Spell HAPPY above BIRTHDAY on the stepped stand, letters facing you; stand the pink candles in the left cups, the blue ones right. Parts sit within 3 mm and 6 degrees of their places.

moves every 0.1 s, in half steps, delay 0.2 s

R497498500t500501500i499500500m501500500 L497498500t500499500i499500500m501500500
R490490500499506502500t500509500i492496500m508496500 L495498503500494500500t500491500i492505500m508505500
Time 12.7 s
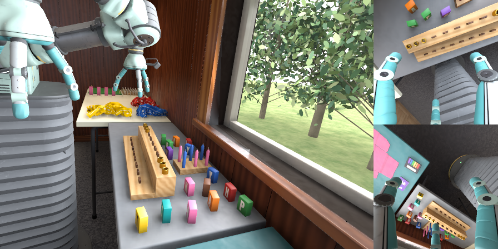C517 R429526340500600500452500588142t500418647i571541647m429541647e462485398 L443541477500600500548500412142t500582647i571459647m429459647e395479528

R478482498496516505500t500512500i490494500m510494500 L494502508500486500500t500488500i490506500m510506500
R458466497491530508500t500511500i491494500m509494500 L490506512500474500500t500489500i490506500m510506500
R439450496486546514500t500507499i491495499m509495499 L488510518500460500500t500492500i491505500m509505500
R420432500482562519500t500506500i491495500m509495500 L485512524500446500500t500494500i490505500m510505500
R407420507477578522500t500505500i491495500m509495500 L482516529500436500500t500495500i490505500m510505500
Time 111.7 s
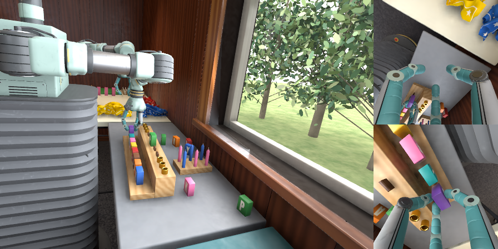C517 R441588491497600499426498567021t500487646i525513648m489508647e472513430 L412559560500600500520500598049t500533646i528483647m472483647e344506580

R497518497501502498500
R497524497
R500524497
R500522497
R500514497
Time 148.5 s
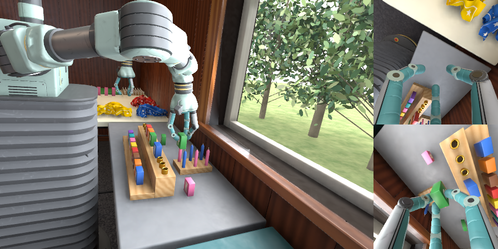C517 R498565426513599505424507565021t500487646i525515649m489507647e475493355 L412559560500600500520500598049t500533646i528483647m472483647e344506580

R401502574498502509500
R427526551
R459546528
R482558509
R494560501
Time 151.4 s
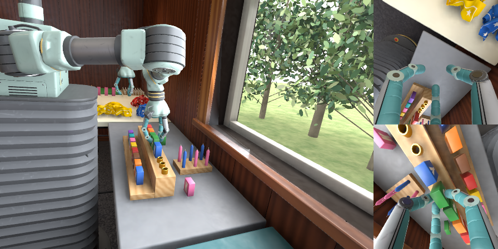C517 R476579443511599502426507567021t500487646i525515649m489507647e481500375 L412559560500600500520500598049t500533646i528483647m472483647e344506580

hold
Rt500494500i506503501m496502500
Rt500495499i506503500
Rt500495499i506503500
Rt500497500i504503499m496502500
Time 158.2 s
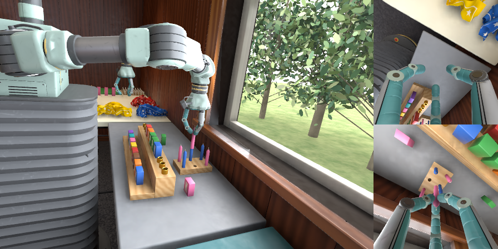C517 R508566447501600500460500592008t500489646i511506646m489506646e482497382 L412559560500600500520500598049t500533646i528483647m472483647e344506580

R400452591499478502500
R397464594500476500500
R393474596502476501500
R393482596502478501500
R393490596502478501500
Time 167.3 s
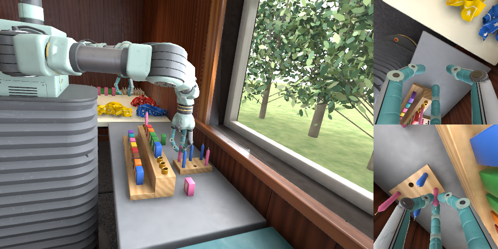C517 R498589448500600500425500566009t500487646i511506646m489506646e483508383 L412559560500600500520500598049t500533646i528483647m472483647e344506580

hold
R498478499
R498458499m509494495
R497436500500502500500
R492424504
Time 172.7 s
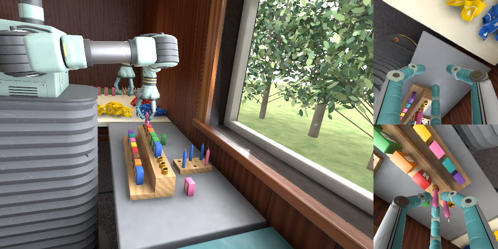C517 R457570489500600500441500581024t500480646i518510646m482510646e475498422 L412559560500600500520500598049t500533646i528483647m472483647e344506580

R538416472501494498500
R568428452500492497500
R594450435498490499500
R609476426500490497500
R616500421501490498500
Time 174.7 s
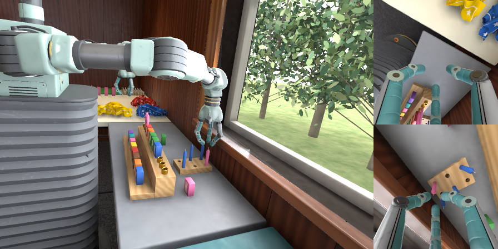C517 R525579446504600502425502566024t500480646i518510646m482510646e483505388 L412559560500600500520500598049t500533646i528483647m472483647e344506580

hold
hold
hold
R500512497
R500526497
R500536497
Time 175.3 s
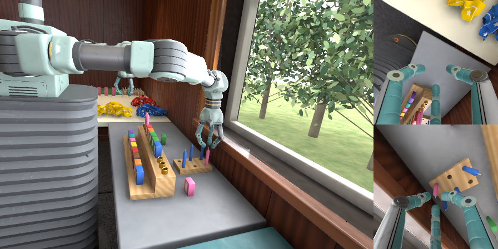C517 R526581446505600502425502566024t500480646i518510646m482510646e483506388 L412559560500600500520500598049t500533646i528483647m472483647e344506580

R500538497
R500534497
R498528496
R500516497
hold
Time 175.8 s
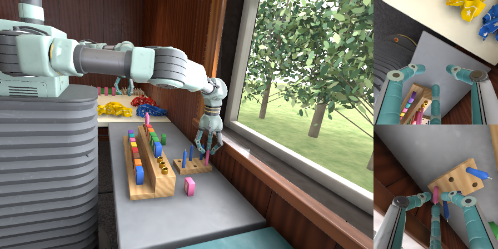C517 R526588446505600502425502566024t500480646i518510646m482510646e483510389 L412559560500600500520500598049t500533646i528483647m472483647e344506580

hold
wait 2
Rt500504500i497498500m504498500
hold
Rt500504500i497498500m504498500
Rt500504500i497498500m504498500
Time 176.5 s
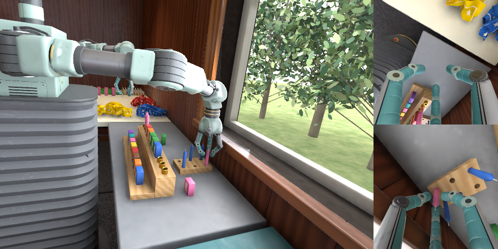C517 R526589446505600502425502566021t500482646i516510646m484509647e483511390 L412559560500600500520500598049t500533646i528483647m472483647e344506580

Rt500504500i497498500m504498500
Rt500504500i496498500m504498500
Rt500504500i496498500m504497500
Rt500501500i498499499m502499499
Rt500503498i495497497m506496496
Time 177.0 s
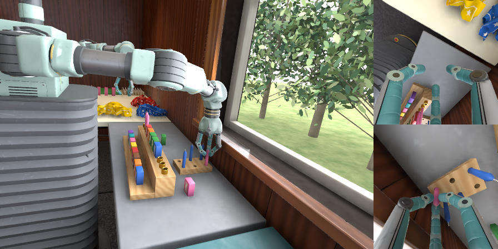C517 R526589446505600502425502566011t500488646i513507647m489507647e483511390 L412559560500600500520500598049t500533646i528483647m472483647e344506580

Rt500507496i491494494m510494493
Rt500508496i490494494m511494494
hold
hold
R497476497m509495494
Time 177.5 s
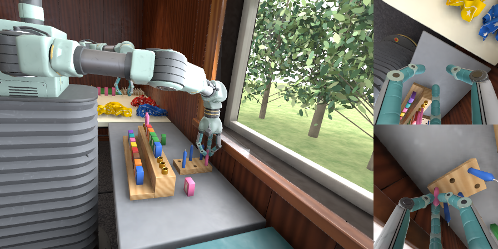C517 R526589446505600502425502566008t500488646i512506646m490506646e483511390 L412559560500600500520500598049t500533646i528483647m472483647e344506580

R497452497i490495495
R494426501
R489408504500498500500
R472392518500496500500
R454380535499494502500
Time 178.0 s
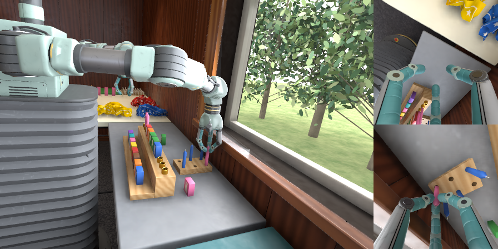C517 R526582446505600502425503566008t500489646i512506646m490506646e483506388 L412559560500600500520500598049t500533646i528483647m472483647e344506580

R431382552499492502500
R416390565499492502500
R404404574499492502500
R397416581499492502500
R392426585500492503500
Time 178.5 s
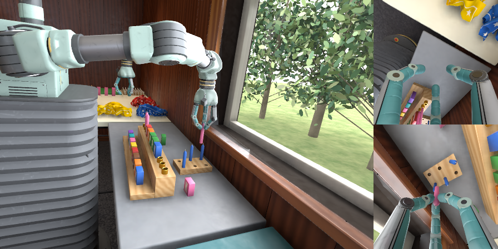C517 R515560455504600501422503563008t500489646i512506646m490506646e480491392 L412559560500600500520500598049t500533646i528483647m472483647e344506580

R389434588500492503500
R385444590500492503500
R384452591499492502500
R383460593499492502500
R380468593500492503500t500507496m508494496
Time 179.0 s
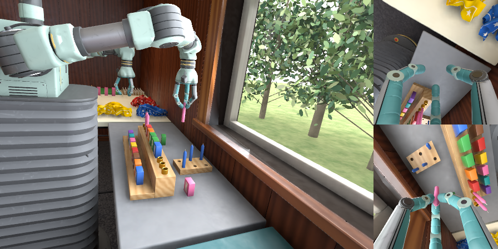C517 R494547473503600501419502559008t500489646i512506646m490506646e476482404 L412559560500600500520500598049t500533646i528483647m472483647e344506580

R379478595500492503500
R378486596500492503500
R380500596499492502500
R382516594499492502500
R393544583500492503500
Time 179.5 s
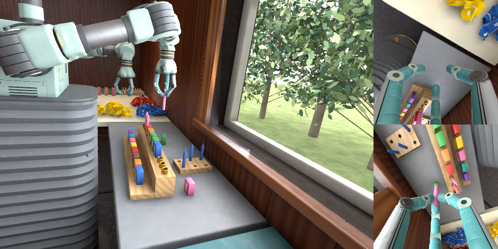C517 R470542492502600500416501554008t500489646i511507646m490505646e469479423 L412559560500600500520500598049t500533646i528483647m472483647e344506580

R409570570500494503500
R439582546500496503500
R467584522
R486578507
R494570498
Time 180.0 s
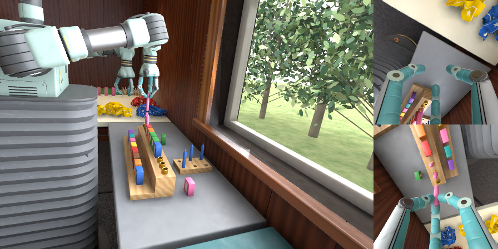C517 R452553507501600499414501550008t500489646i511507646m490505646e464487438 L412559560500600500520500598049t500533646i528483647m472483647e345506580

R497552497m509495495
R497534497
hold
R500506497
hold
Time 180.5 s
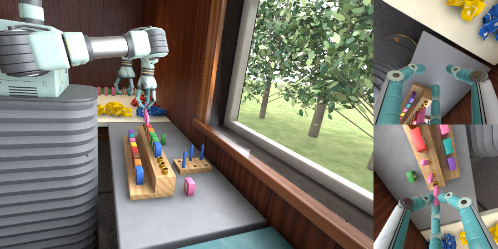C517 R451565508500600500413500550008t500489646i511507646m490506646e465494440 L412559560500600500520500598049t500533646i528483647m472483647e344506580

hold
hold
hold
R501500496500498500500
R504502495
R504508495
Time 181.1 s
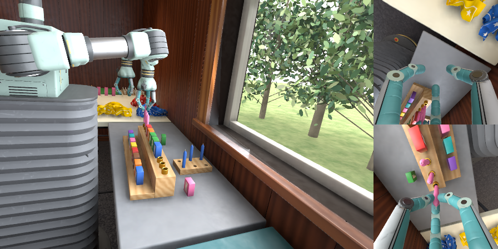C517 R451566508500600500413500550008t500489646i511507646m490506646e465495440 L412559560500600500520500598049t500533646i528483647m472483647e344506580

R501512496
R500518497
R498524496
R498524496
R498522496
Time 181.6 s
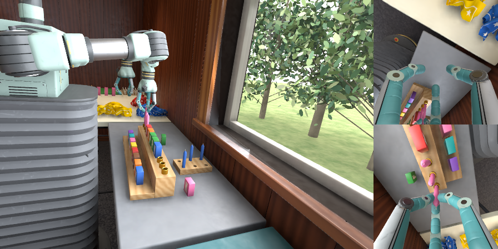C517 R452568508500600499413500549008t500489646i511507646m490506646e465496439 L412559560500600500520500598049t500533646i528483647m472483647e344506580

R500514497
hold
hold
hold
Rt500505497i493496496m507496496
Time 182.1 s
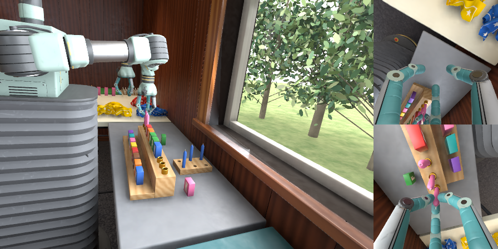C517 R452572508500600500413500549008t500488646i512506646m490506646e466499440 L412559560500600500520500598049t500533646i528483647m472483647e344506580

Rt500502499i498498499m502499499
Rt500499500i501500500m499500500
Rt500498500i502501500m498501500
Rt500497500i503502500m497502500
Rt500496500i503502500m496502500
Rt500495500i504503500m495503500
Rt500495500
Rt500497501
Rt500498501
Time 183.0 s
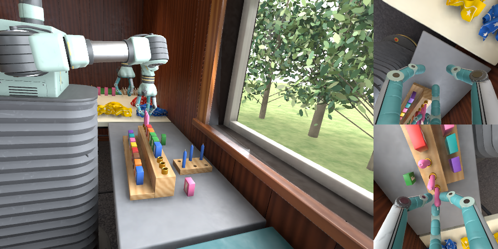C517 R452572508500600499413500549020t500482646i516509646m484509646e466499440 L412559560500600500520500598049t500533646i528483647m472483647e344506580

Ri500500501
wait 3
R497478497
R498456496
R501432493
R509420486502502501500
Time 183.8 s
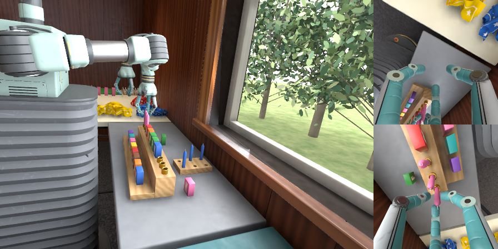C517 R452570508500600499413500549024t500480647i518510647m483510646e465497440 L412559560500600500520500598049t500533646i528483647m472483647e344506580

R532420467503504500500
R558428442500508500500
R580452421500508500500
R593476408500510500500
R597500404500510500500
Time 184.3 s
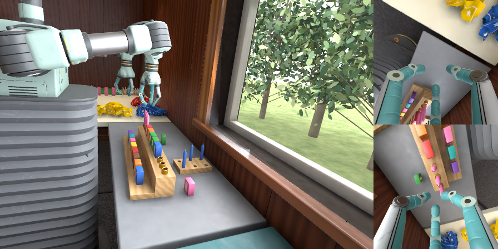C517 R459556501500600500415500552024t500480647i518510647m483510646e469488431 L412559560500600500520500598049t500533646i528483647m472483647e344506580

R600514403500510500500
R600526403500510500500
R598534405500510500500
R596540405500510500500
R596546405500508500500
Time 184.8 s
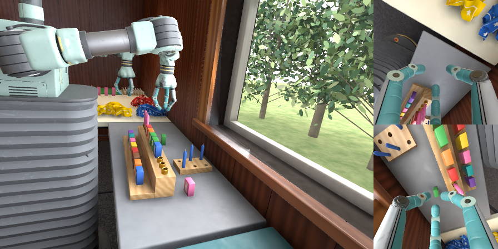C517 R479559482500600500418500558024t500480647i518510647m483510646e477489412 L412559560500600500520500598049t500533646i528483647m472483647e344506580

R594550407500508500500
R594552407500510500500
R592556410500510500500
R589560413498510499500
R575560427500508497500
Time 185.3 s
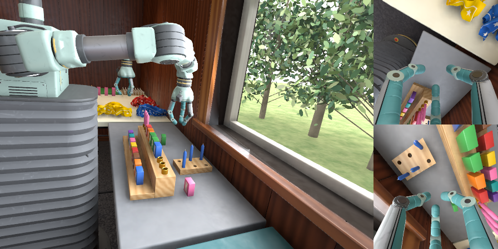C517 R499569464499600501422499563024t500480647i518510647m483510646e481496397 L412559560500600500520500598049t500533646i528483647m472483647e344506580

R558556442501506498500
R535544464
R516528480
R505514491
hold
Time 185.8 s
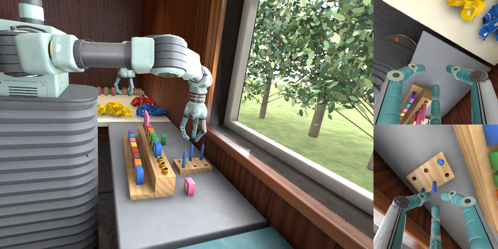C517 R510579454500600501425499566024t500480647i518510647m483510646e482503390 L412559560500600500520500598049t500533646i528483647m472483647e344506580

R500500497
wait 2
R498502496498502499500
R498506493
R498514493
R498522496
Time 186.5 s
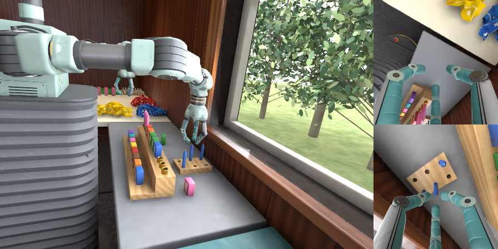C517 R510581454500600501425500566024t500480647i518510647m483510646e482504390 L412559560500600500520500598049t500533646i528483647m472483647e344506580

R498530496
R498536496
R498534496
R498526499
R498516499
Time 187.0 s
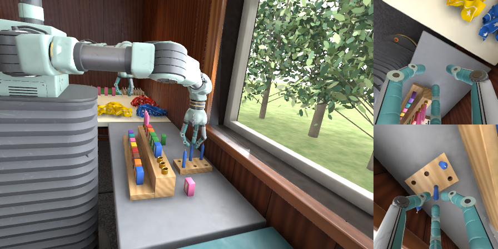C517 R510586453500600500425500567024t500480647i518510647m483510646e483508390 L412559560500600500520500598049t500533646i528483647m472483647e344506580

hold
hold
hold
hold
Rt500505500i495497500m504498501
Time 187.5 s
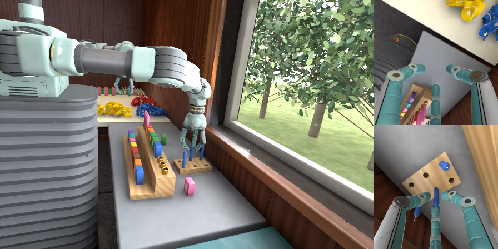C517 R510589453500600500425500567024t500480647i518510647m483510646e483509391 L412559560500600500520500598049t500533646i528483647m472483647e344506580

hold
Rt500505500i495497500m504498500
Rt500505500i495497500m506497500
Rt500505500i495497500
Rt500505500i494497500m505497500
Rt500502498i495497497m504498497
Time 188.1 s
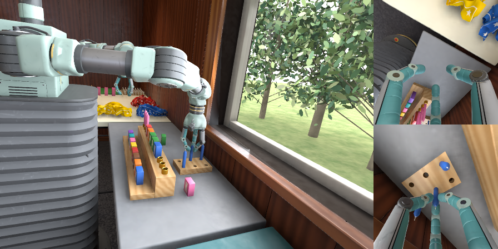C517 R510589453500600500425500566010t500487647i511507648m488507648e483509391 L412559560500600500520500598049t500533646i528483647m472483647e344506580

Rt500505496i492495494m508495494
Rt500509495i488493492m512493492
hold
hold
Rt500508496
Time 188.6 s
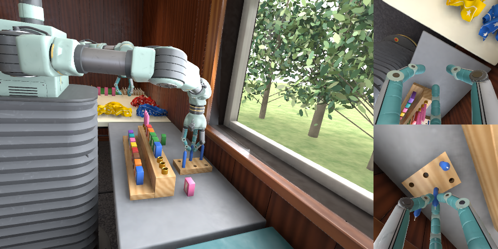C517 R510589453500600500425500566008t500488646i510505647m490506646e483509391 L412559560500600500520500598049t500533646i528483647m472483647e344506580

hold
hold
R497470497
R497442495
R492404488
R485384475
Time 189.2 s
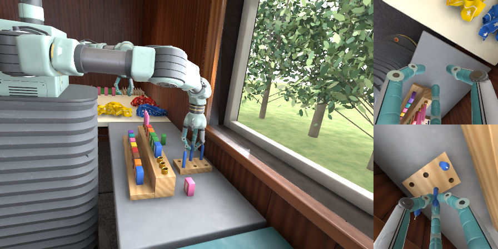C517 R510586453500600500425500567008t500488646i510505647m490506646e483507390 L412559560500600500520500598049t500533646i528483647m472483647e344506580

R471380450
R457392426499500502500
R443414405
R435434390e473450388
R428456382
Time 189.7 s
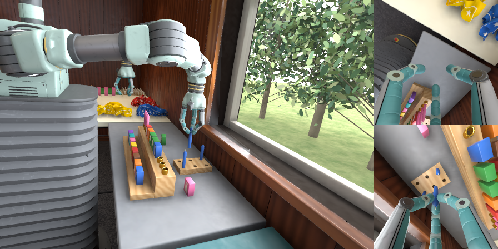C517 R505565443501600500425500567008t500488646i510505647m490506646e481493378 L412559560500600500520500598049t500533646i528483647m472483647e344506580

R425472377
R425488374
R425502377
R435516393i488495493m510493494
R447526416
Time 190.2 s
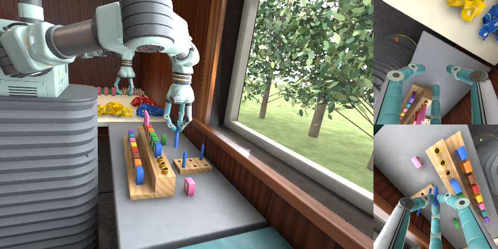C517 R490560419500600500425500566008t500488646i510505647m490506646e473489352 L412559560500600500520500598049t500533646i528483647m472483647e344506580

R466528447
R482522472
R493512489
hold
hold
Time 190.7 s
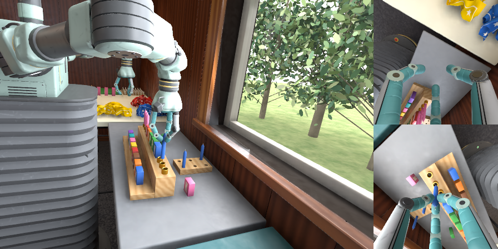C517 R484564408500600500425500566008t500488646i510506647m489506646e468493341 L412559560500600500520500598049t500533646i528483647m472483647e344506580

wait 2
R500500497
R501504496
R501510496
R498514496501500498500
R497522497
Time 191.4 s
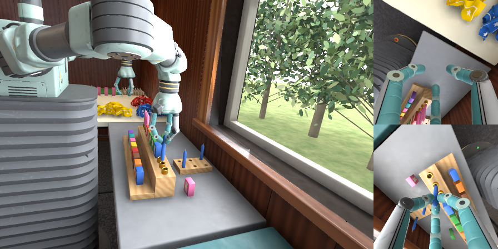C517 R484565408500600499425500566008t500488646i510506647m489506646e468493341 L412559560500600500520500598049t500533646i528483647m472483647e344506580

R497526497
R498528499
R498524499
R498516499
R498508499
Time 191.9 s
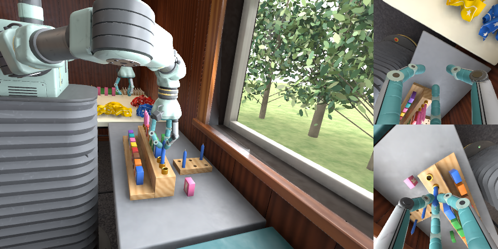C517 R484571408500600500425500566008t500488646i510506647m489506646e469496341 L412559560500600500520500598049t500533646i528483647m472483647e344506580

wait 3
Rt500504498i494497497m505496497
Rt500501500i499500500m501500500
Rt500499500i501501500m499501500
Rt500497500i502501500m498501500
Rt500496499i503502499m497501499
Rt500493500i506504500m494503500
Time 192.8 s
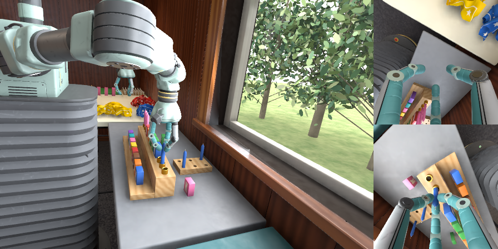C517 R484572408500600500425500566010t500487647i511507647m488507647e469497341 L412559560500600500520500598049t500533646i528483647m472483647e344506580

Rt500495500i506503500m495503500
Ri504502500
hold
hold
hold
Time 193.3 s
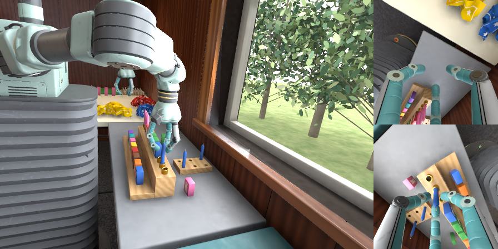C517 R484572408500600500425500566024t500480646i517510647m482510646e469497341 L412559560500600500520500598049t500533646i528483647m472483647e344506580

hold
hold
hold
R498478499
R498456499
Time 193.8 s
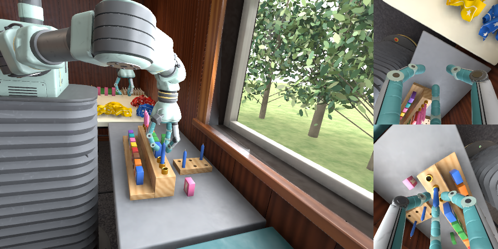C517 R484572408500600500425500566025t500480646i518510647m482510646e469497341 L412559560500600500520500598049t500533646i528483647m472483647e344506580

R500428503e493458502
R507418511
R528430541
R549460573
R564504596
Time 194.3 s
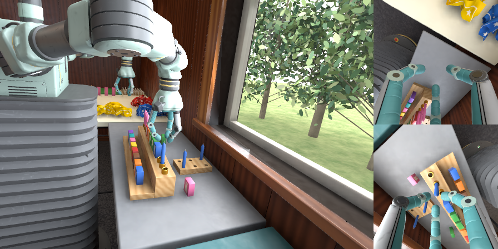C517 R485562409501600500425500566025t500480646i518510647m482510646e468492341 L412559560500600500520500598049t500533646i528483647m472483647e344506580

R567544604
R563574600502500501500
R558588591
R546590574
R535582555
